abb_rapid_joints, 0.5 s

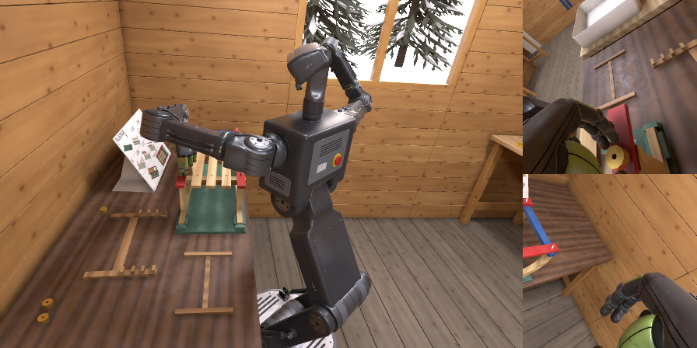R joints 84 77 -29 114 84 -114 38, 360 -404 479, 0 0 -100, 98 -18 0, 34, tips 15 22 125, 24 71 126, 6 72 126, -10 40 66, -22 39 60. L joints 99 31 -108 83 116 -111 -153, 435 217 221, 0 0 -100, 92 -40 1, 31, tips 15 -24 124, 24 -70 125, 6 -70 126, -10 -41 62, -22 -39 57. Torso joints 457. Base. Camera -521 816 831, 59 -65 -48, -71 -70 7
T_ROB_R: MoveAbsJ [84.3,77.2,-28.8,114.0,84.2,-114.5,38.0], vmax, fine, tool0;
T_ROB_R: g_MoveTo 34.2;
T_ROB_R: Set_thumb [15.2,22.2,124.7];
T_ROB_R: Set_index [24.1,71.1,125.9];
T_ROB_R: Set_middle [6.0,71.6,125.5];
T_ROB_R: Set_ring [-9.8,40.0,65.9];
T_ROB_R: Set_little [-21.5,38.8,59.8];
T_ROB_L: MoveAbsJ [99.3,31.3,-108.1,82.7,115.7,-111.1,-153.3], vmax, fine, tool0;
T_ROB_L: g_MoveTo 31.3;
T_ROB_L: Set_thumb [15.2,-23.8,124.5];
T_ROB_L: Set_index [23.9,-69.9,125.2];
T_ROB_L: Set_middle [6.4,-70.3,125.7];
T_ROB_L: Set_ring [-10.0,-40.9,62.2];
T_ROB_L: Set_little [-21.5,-39.3,56.5];
Set_torso [457.5];
Set_base [0.0,0.0,0.0];

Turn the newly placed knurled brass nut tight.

T_ROB_R: MoveAbsJ [84.8,76.8,-28.7,113.7,84.1,-115.1,37.9], vmax, fine, tool0;
T_ROB_R: g_MoveTo 34.6;
T_ROB_R: Set_thumb [15.2,22.0,124.7];
T_ROB_R: Set_index [24.1,71.5,125.9];
T_ROB_R: Set_middle [5.9,71.3,125.6];
T_ROB_R: Set_ring [-9.9,39.9,65.9];
T_ROB_R: Set_little [-21.1,38.7,59.3];
T_ROB_L: MoveAbsJ [99.0,44.1,-107.2,82.6,132.8,-91.8,-110.5], vmax, fine, tool0;
T_ROB_L: g_MoveTo 31.1;
T_ROB_L: Set_thumb [15.5,-23.6,124.5];
T_ROB_L: Set_index [23.7,-69.9,125.2];
T_ROB_L: Set_middle [6.4,-69.9,125.7];
T_ROB_L: Set_ring [-10.0,-40.6,65.2];
T_ROB_L: Set_little [-20.9,-39.1,59.1];
Set_torso [455.2];
Set_base [0.0,0.1,0.0];
